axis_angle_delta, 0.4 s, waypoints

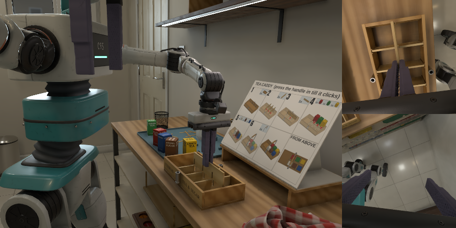R 288 -359 417, 0 0 -100, 0 -100 0, 128. L 481 21 98, 0 0 -100, -87 -49 0, 4. Base. Camera 454 -798 432, -11 97 -21, 99 11 1

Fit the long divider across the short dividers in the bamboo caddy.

left position: 0.0 0.0 -2.0; gripper: 0.0
base: 0.0 0.0 0.0
